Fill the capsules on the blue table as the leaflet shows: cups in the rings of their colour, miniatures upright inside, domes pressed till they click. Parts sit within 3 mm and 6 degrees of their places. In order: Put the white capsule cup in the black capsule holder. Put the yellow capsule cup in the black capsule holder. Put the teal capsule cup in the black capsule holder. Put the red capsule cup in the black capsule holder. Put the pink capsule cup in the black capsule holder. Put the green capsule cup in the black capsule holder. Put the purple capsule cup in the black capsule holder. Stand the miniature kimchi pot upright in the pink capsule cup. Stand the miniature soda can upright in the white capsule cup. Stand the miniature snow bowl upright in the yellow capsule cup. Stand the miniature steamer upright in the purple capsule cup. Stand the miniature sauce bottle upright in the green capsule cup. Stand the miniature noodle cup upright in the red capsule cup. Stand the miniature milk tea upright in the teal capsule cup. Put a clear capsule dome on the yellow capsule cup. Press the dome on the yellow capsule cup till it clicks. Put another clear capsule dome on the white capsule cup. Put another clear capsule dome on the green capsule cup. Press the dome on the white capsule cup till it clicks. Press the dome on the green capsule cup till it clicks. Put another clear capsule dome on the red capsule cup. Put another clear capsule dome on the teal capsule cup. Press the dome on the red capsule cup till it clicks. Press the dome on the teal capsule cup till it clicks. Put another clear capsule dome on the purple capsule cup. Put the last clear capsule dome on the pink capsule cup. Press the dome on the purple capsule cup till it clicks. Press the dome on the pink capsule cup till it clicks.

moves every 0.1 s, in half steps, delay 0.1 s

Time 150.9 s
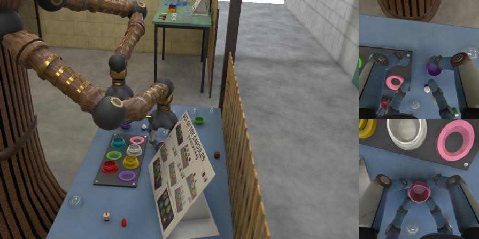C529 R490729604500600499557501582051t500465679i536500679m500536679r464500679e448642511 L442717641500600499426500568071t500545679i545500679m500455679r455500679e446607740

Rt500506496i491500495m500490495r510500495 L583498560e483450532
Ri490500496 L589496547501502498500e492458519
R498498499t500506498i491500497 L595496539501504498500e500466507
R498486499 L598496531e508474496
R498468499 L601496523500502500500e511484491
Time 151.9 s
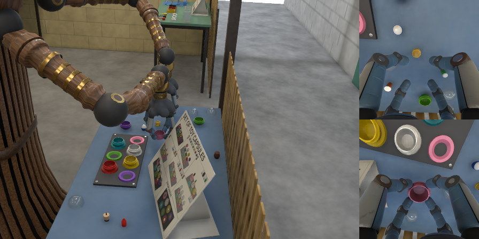C529 R482713607501600500557500582050t500465678i535500678m500535678r465500678e450637508 L496715661499600500429499571071t500545679i545500679m500455679r455500679e449594738

R403508538e491524520 L602494515
R417540532e487530523 L601496516501502498500
R438562523e485534519 L600498513
R465564512 L591504512
R488550504 L578504510
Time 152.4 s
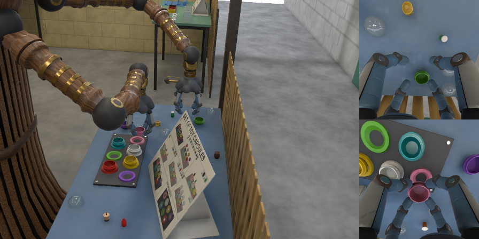C529 R461721616501600499557500582050t500465678i535500678m500535678r465500678e447646513 L524714665499600500431499572071t500545679i545500679m500455679r455500679e457598727

R496534499 L553508508
R497518498 L529510503
R496508499 L510508502
hold
hold
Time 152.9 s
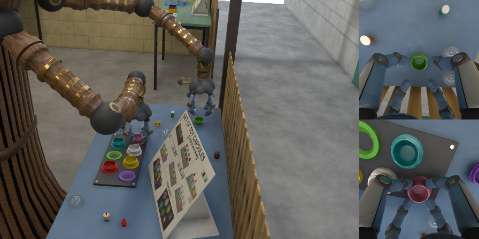C529 R460727616500600500557500582050t500465678i535500678m500535678r465500678e445648514 L535716667500600500431500572071t500545679i545500679m500455679r455500679e459602722

hold
Rt500505499i494500498m499493498r507500498 L498500499500502500500
Rt500502499i498500499m500498499r502500499
Rt500499500i501500500m500501500r499500500
Rt500498500i501500500m500501500r499500500
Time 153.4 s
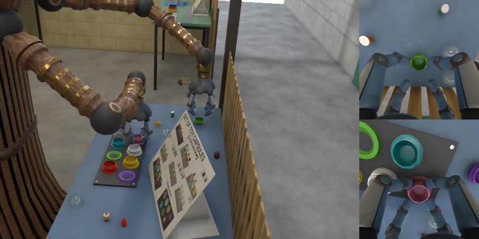C529 R460727616500600499557500582051t500465678i535500678m500535678r464500678e445648514 L535716667500600500432500573071t500545679i545500679m500455679r455500679e459602722

Rt500498500i502500500m500502500r498500500
R498502499t500498500i502500500m500502500r498500500
Rt500497500i503500500m500503500r497500500
Rt500497500i503500500m500503500r497500500
Rt500497500i503500500m500503500r497500500
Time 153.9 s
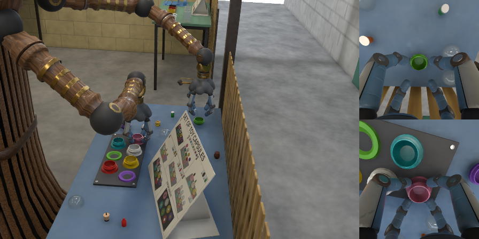C529 R460728616500600500557500582058t500461678i538500678m500539678r461499678e445648514 L535716667500600500432500573071t500545679i545500679m500455679r455500679e459602722

Ri503500501m500502501
Rm500502501r498500501
Rt500499501
L498502499
L498516499e504506491
R498498499 L498534499
R498484499 L497546498
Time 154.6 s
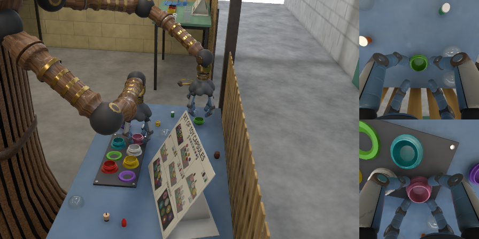C529 R460727616500600500557500582064t500458679i542500679m500542679r458499679e445648514 L536720667500600500432500573071t500545679i545500679m500455679r455500679e459604721

R500466500 L497550498t500496500i497500500m500503500r504500500
R506440499e517472497 L497540501t500491500i492500500m500509500r509500500
R517416497t500504500i497500500m500497500r503501500e525460495 L496528499t500487500i488500500m500512500r513500500
R535406495t500509500i491500500m500492500r509501500e528452498 L498514499t500489500i488500500m500513500r511500500
R552410495t500513500i488500500m500488500r513500500e529450501 L498506499i495500500m500506500
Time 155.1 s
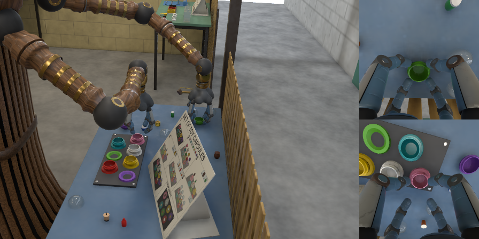C529 R465709615501600500557500582057t500462679i539500679m500539679r461500679e450640512 L535729667499600500432500573051t500534680i536500679m500464680r465500680e459610718

R566416492t500508500i492500500m500492500r509500500e529448501 L498504499t500497498i497500498m500504498r505500498
R575424491t500504498i494500498m500494498r506500498e528450502 Lt500494496i492499496m500509495r509500495
R583430489t500503500i497500500m500498500r503500500e525452505 Lt500491495i488499494m500513493r513500493
R587436490t500502499i498500499m500498499r503500499e524452507 L497500501
R587440490t500504499i494500498m500494498r506500498e524452512 L497486501m500512495
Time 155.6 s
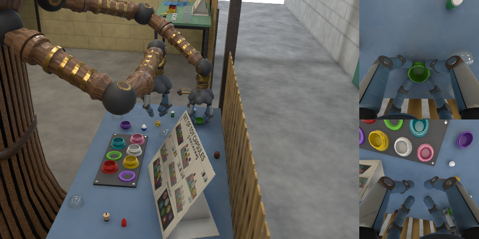C529 R487688613500600500557500582038t500472679i529500679m500530678r471500679e457626513 L535729667500600500432500573049t500533679i536500678m500465678r466500679e459610718

R588442488t500501500i498500500m500499500r502500500e523452513 L497466498
R590442487i499500500m500499500r501500500e520452516 L490438490e501456516
R588442488t500503498i496500498m500496498r505500498e520452521 L478416482e501442523
R588442488t500499500i501500500m500501500r500500501e520452524 L458416466e497442522
R588442488i502500501m500501501r498500501e519452528 L441430452e497450518
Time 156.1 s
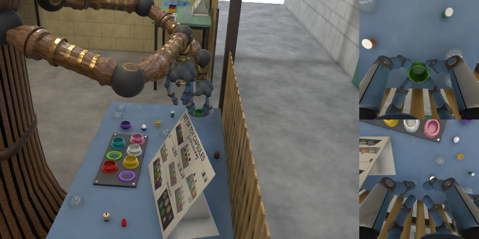C529 R512672610499600500557501582031t500475677i525500677m500525677r476500677e463612519 L530713663500600500432500573049t500533679i536500678m500465678r466500679e458598724

R590442489t500498502i503500502m500502502e519452533 L430450437e499462509
R588444488e518452537 L420468430e503474499
R581446488e516454540 L416482428e507484493
R570452490e514456539 L415492426e507494486
R552466492 L415498426e511502481
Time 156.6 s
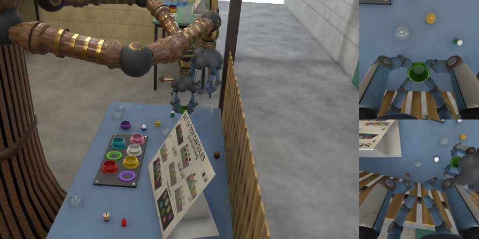C529 R536657607499600500557501582035t500473679i528500679m500527679r473500679e468599529 L509704644501600500432500573049t500533679i536500678m500465678r466500679e459590724

R531480494 L415500426e513500477
R512492496 L415500426e517500468
L414500428
L414500428
L416502428
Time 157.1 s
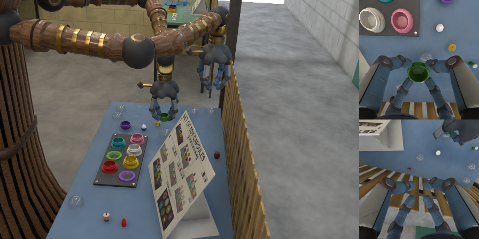C529 R540654606500600500557500582035t500473679i528500679m500527679r473500679e469596532 L486704624500600500432500573049t500533679i536500678m500465678r466500679e463591716

L416500428e522510447
L415500426
L415500426
L415502429
L415506429e518522428
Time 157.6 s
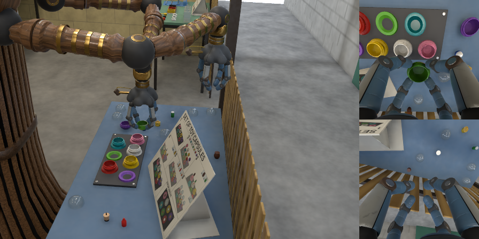C529 R540654606500600500557500582035t500473679i528500679m500527679r473500679e469596531 L463705604500600500431500573049t500533679i536500678m500465678r466500679e469596700

L416512428e516528424
L420524430e511538420
L423538435e506546421
L436560448e499554431
L453576463e492562448
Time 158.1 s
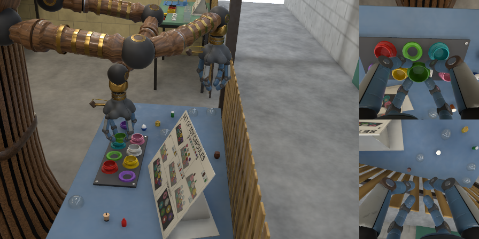C529 R540654606500600500557500582035t500473679i528500679m500527679r473500679e469596531 L442714586500600501432499573049t500533679i536500678m500465678r466500679e472607678

L473570479e490552469
L489556495e491536489
L497536501
L497520501
L498508499
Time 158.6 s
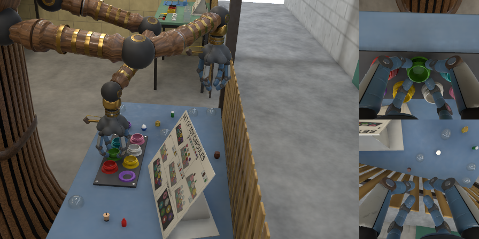C529 R540654606500600500557500582035t500473679i528500679m500527679r473500679e469596531 L438727583500600500432499573049t500533679i535500678m500465678r466500679e470617673

hold
hold
L498500499
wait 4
Li489500496m499512496r512501496
hold
hold
Lt500494498i492500497m500508497r509500497
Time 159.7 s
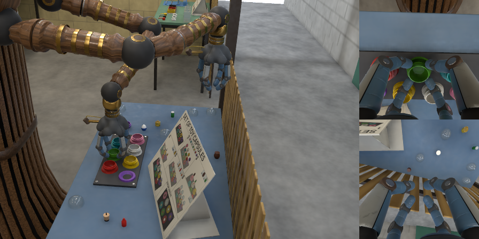C529 R540654606500600500557500582035t500473679i528500679m500527679r473500679e469596531 L439727583500600500432500573051t500534679i536501678m499464679r465500679e470617673

Lt500498499i498500499m500502499r503500499
Lt500501500i501500500m500499500r499500500
Lt500501500i501500500m500499500r499500500
Lt500501500i502500500m500498500r498500500
Lt500502500i502500500m500498500r498500500
Lt500506499i506500500m500494499r493500499
Lt500507499i505500500m500496500r494500499
Lt500504500i502499500r496500500
Li500499500
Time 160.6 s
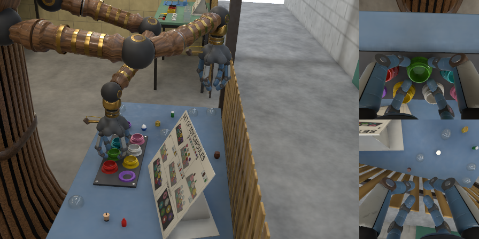C529 R540654606500600500557500582035t500473679i528500679m500527679r473500679e469596531 L439727583500600500432500573065t500542679i542500678m499458679r457501679e470617673

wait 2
Li500500501
hold
L499496502
L499486502
L499472504
L500452522
L503440546t500503500i503500500m501497500r497499500e507454549
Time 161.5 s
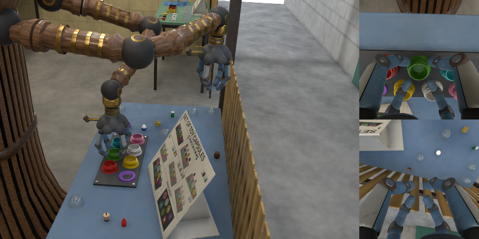C529 R540654606500600500557500582035t500473679i528500679m500527679r473500679e469596531 L439722584500600500432500573064t500542679i542500679m499458679r457501679e470613676

L505452574e501456576
L504472596e493460595
L506488607e484466603
L507498609m500499500e476472605
L505504608e470474603
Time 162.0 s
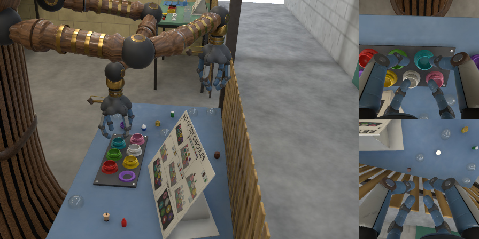C529 R540654606500600500557500582035t500473679i528500679m500527679r473500679e469596531 L441713607500600500432500573070t500545679i545500679m500455679r455500679e467602702

L506508607e466470598
L506510607e460470596
L508508605e456466591
L503508597e456466581
L505508584e460470565
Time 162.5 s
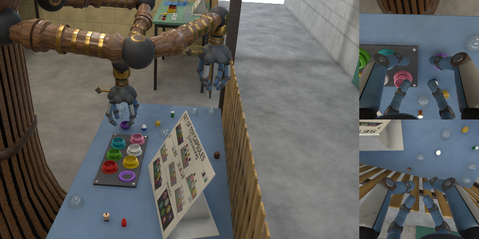C529 R540654606500600500557500582035t500473679i528500679m500527679r473500679e469596531 L443715637500600500432500573071t500545679i545500679m500455679r454500679e456594729

L503506558
L501502534
L498500513
hold
hold
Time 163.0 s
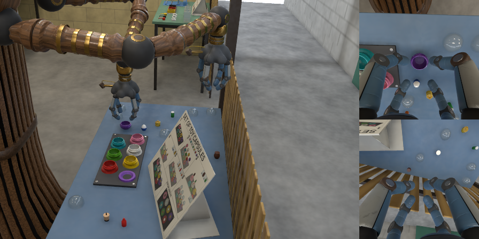C529 R540654606500600500557500582035t500473679i528500679m500527679r473500679e469596531 L444716649500600500432500573071t500545679i545500679m500455679r454500679e451590737

L497518501
L494538501
L494548501
L497550501t500497500i496500500m500503500r504500500e501538491
L496542499t500492500i490500500m500509500r509500500e502530490
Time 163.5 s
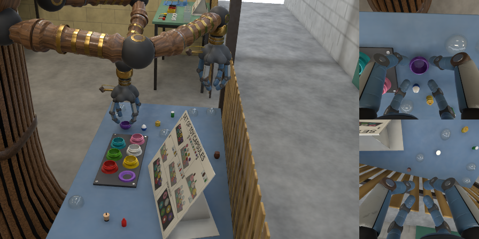C529 R540654606500600500557500582035t500473679i528500679m500527679r473500679e469596531 L443724649499600500432500573071t500545679i545500679m500455679r455500679e451598735

L498528499t500488500i487500500m500512500r513500500
L498514499t500488500i492500500m500512500r512500500
L498506499t500495500i493500499m500506499r506500499
Lt500498499i494500498r505500498
Lt500495497i490500496m500508496r509501496
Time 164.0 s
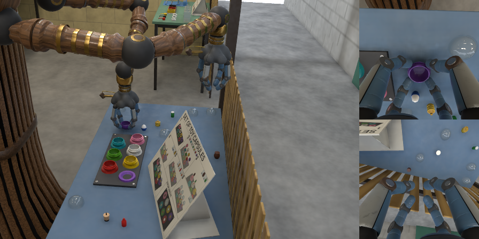C529 R540654606500600500557500582035t500473679i528500679m500527679r473500679e469596531 L443729649500600500432500573051t500535680i535500680m500464680r464500680e451601735

Lt500492496i486500494m500513494r514501494
L498500499r514500494
L498486499
L499468497
L501442481m500511495
L502424462500502500500e523452474
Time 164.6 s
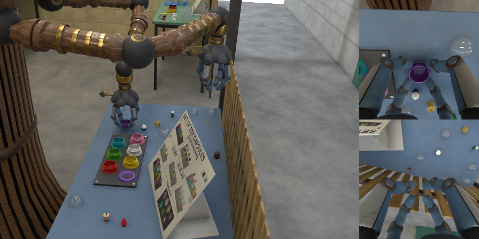C529 R540654606500600500557500582035t500473679i528500679m500527679r473500679e469596531 L443725649500600500432500573049t500535679i534500679m500465679r465500679e451597735

L507428434500506500500e540456450
L510444412500506500500e548478427
L512458399500506500500e550496413
L512470394500506500500e549502405
L512478391500506500500
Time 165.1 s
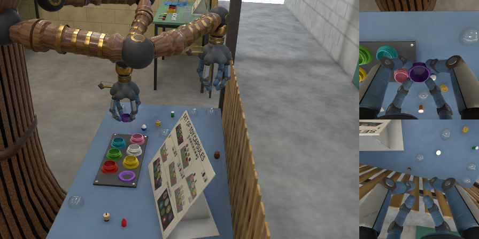C529 R540655606500600500557500582035t500473679i528500679m500527679r473500679e469596531 L446708627500600500435500576050t500535679i534500679m500465678r465500679e464591715

L512482391
L512486391498504499500e531512402
L512486391498506499500e527506402
L512486391500506500500e522504401
L514486393500506500500e516510404
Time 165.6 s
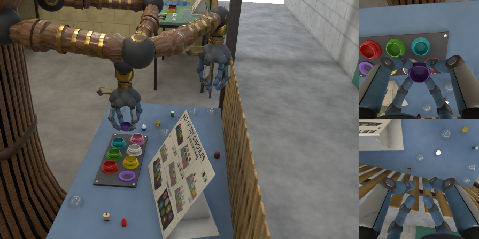C529 R540654606500600500557500582035t500473679i528500679m500527679r473500679e469596531 L450704597500600500439499579050t500535679i534500679m500465678r465500679e472593687

L514486393498506499500e510508405
L512488391498506499500e506506404
L511498393498506499500e500514405
L512512394498506499500e494522406
L511534403e489530410
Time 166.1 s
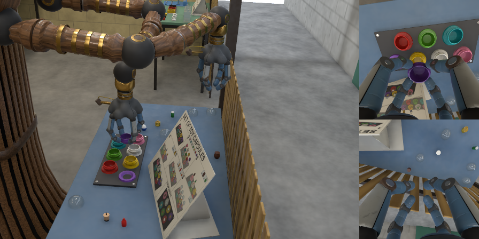C529 R540654606500600500557500582035t500473679i528500679m500527679r473500679e469596531 L454702567499600501443499582050t500535679i534500679m500465678r465500679e473597659

L510556415497504498500e484542418
L509578438497506498500e482552439
L505588462497506498500e481558457
L501578484497504498500e484550477
L500560500e490536490
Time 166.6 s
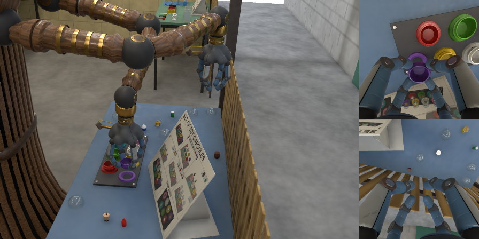C529 R540654606500600500557500582035t500473679i528500679m500527679r473500679e469596531 L456720548499600501447499585050t500535679i534500679m500465678r465500679e468610642

L499540502
L499522502
L498510503
hold
hold
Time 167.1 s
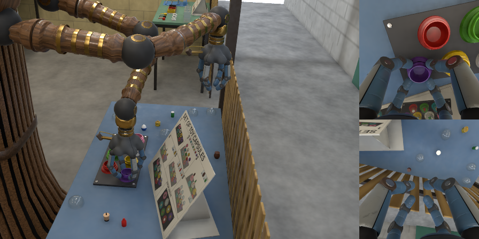C529 R540654606500600500557500582035t500473679i528500679m500527679r473500679e469596531 L457727548500600500448500585050t500535679i534500679m500465678r465500679e467613642

L499500502
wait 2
Lt500491496m499510496r512501495
Lt500493497i489500495m499509497r511501496
L499502502t500497499i495500498m500504499r504500498
L499504502t500501500i501500500m501500500r500499500
Lt500501500i501500500m500499500r499500500
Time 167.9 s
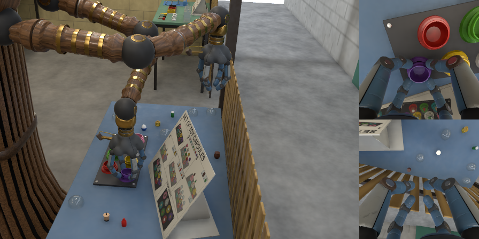C529 R540654606500600500557500582035t500473679i528500679m500527679r473500679e469596531 L457727548500600500448500585051t500535679i535500679m500465679r464500679e467613642

Lt500502500i502500500m500498500r499500500
Lt500502500i502500500m500498500r498500500
Lt500504500i504500500m500496500r495500500
Lt500505500i506500500m500495500r494500500
hold
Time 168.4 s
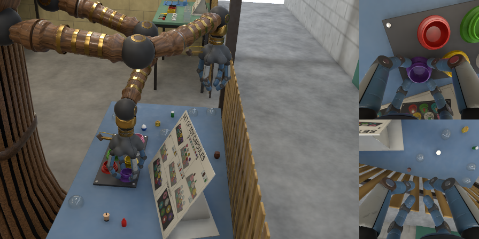C529 R540654606500600500557500582035t500473679i528500679m500527679r473500679e469596531 L457728548500600500448500585061t500541679i540500680m501460679r460500679e467614642

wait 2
Li500500499r500500499
hold
R499510497500502500500
R503526492500506500500
R509552487500508500500 L497488501
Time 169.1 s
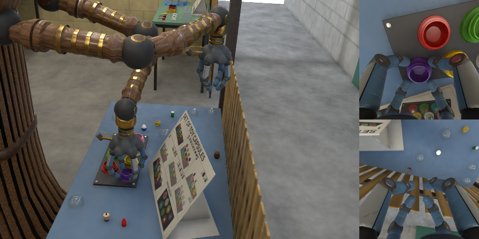C529 R541656606500600500558500582035t500473679i528500679m500527679r473500679e469598531 L457728548500600500448500585065t500542679i542500679m501458679r458500678e467614642

R515576479500508500500 L498472503
R517590473500508500500e492542497 L505452518
R518596471501508498500e492542497 L511436537t500498500i499500500m499502500r501500500
R517598473499508497500e492544502 L520442565500498500500t500492500i493500500m499507500r506500500
R517600473499508497500e492546509 L526462589502496501500t500487500i489500500m500512500r511500500e520466587
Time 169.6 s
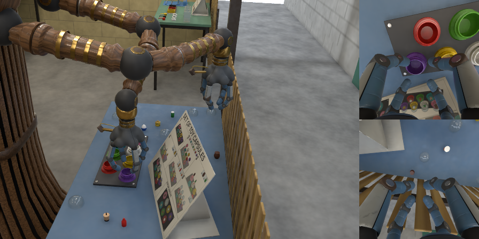C529 R546679598499600500564500577035t500473679i528500679m500527679r473500679e467609531 L459716554500600499448501585062t500541679i542500679m500459679r458500678e471605652

R517602475501508498500e491546513 L531480602502494501500t500487500i488500500m500512500r511500500e513472594
R517600475501508498500e491542520 L534490606t500494500i490500500m500505500r511500500e510478597
R513592477499508497500 L531498607502496501500t500496500i495500500m500506500r505500500e501486600
R510584482499508497500 L532500605502494501500t500499500i499500500m500501500r501500500e496488597
R504562491499508497500 L533502603t500495498i496500498m500506498r503500498e491488594
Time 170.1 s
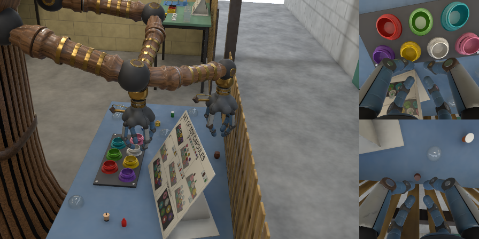C529 R551706591499600500570500571035t500473679i528500679m500527679r473500679e464621536 L468712582500600499444501583036t500527679i528500679m500471679r472500679e473599680

R501540496499506497500 L534504606502496501500t500499500i498500500m500502500r502500500e487486593
R498518499 L534504606m500501500e482484592
R497506501500502500500 L532504605500496500500e478484587
L533502603500494500500t500501500e474484587
L533502603503494499500e473486578
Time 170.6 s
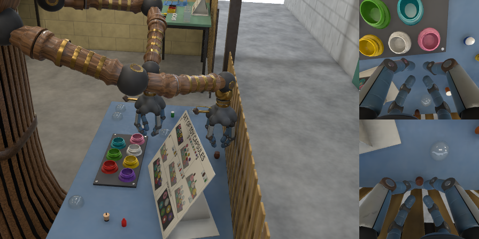C529 R551715590500600500573500568035t500473679i528500679m500527679r473500679e464623538 L478712611500600499440501580032t500526679i526500679m500474679r473500679e467594706

L532504605503496499500e470484574
L531504602500496500500e467486572
L533502603500496500500e463482574
L533502603500496500500e462482569
L531502602502494501500e462486561
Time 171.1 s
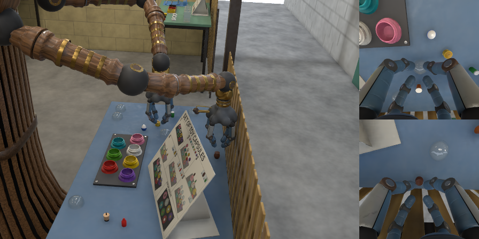C529 R551714591500600500573500568035t500473679i528500679m500527679r473500679e464623538 L488713641500600500437501578033t500526679i526500679m500474679r473500679e457590728

L533502603e461492556
Re500498507 L533504603501496498500e461492553
L531504602501494498500e461494549
Re501504503 L530502597e465494544
L529500588500496500500e473492532
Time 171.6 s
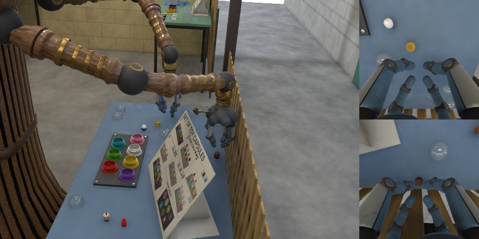C529 R551714591500600500573500568035t500473679i528500679m500527679r473500679e464622538 L497714669500600500434500575033t500526679i526500679m500474679r473500679e446587742

Re500504500 L519502564500496500500
L513496541501496498500
L504500519
hold
hold
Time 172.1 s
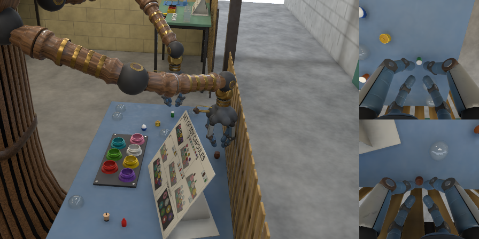C529 R551714591500600500573500568035t500473679i528500679m500527679r473500679e464623538 L501715683500600500432500573033t500526679i526500679m500474679r473500679e442586746

hold
hold
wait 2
R497498498
hold
hold
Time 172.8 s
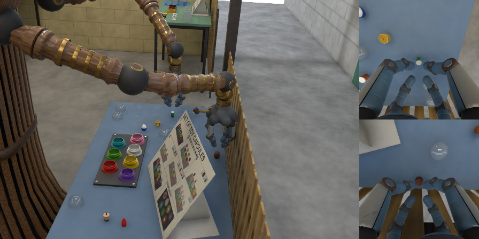C529 R551714591500600500573500568035t500473679i528500679m500527679r473500679e464623538 L501714683500600500432500573033t500526679i526500679m500474679r473500679e443586746

hold
R498514499
R498528499
R497538501
R498538499t500503500i498500500m500498500r502500500
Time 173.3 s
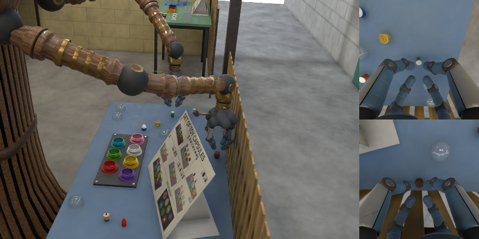C529 R551720591500600500573500569035t500473679i528500679m500527679r473500679e463625541 L501714682500600500432500573033t500526679i526500679m500474679r473500679e443586746

R497532498t500506500i495500500m500496500r504500500
R497520498m500496500r504500500
R498510499t500506500i495500500m500495500r505500500
R498504499t500506500i495500500m500495500r505500500
Rt500506500i495500500m500495500r505500500
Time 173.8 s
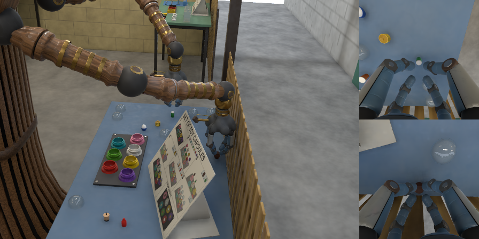C529 R551725591500600500573500568020t500482679i521500679m500522679r479500679e462627544 L501714682500600500432500573033t500526679i526500679m500474679r473500679e443586746

Rt500506500i495500500m500495500r505500500
Rt500506500i495500500m500495500r505500500
Rt500506500i494500500m500495500r505500500
Rt500506500i494500500m500495500r506500500
Rt500505500i494500500m500494500r506500500
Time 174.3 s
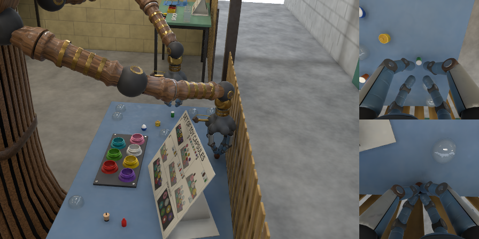C529 R551725591500600500573500568004t500490680i514500680m500515679r485500680e462627544 L501714682500600500432500573033t500526679i526500679m500474679r473500679e443586746

Rt500504499i493500499m500494500r506500499
Ri492500498m500499499r508499498
Rt500506497i493500496m500495496r507499496
Rt500509495i489500493m500490494r511499493
hold
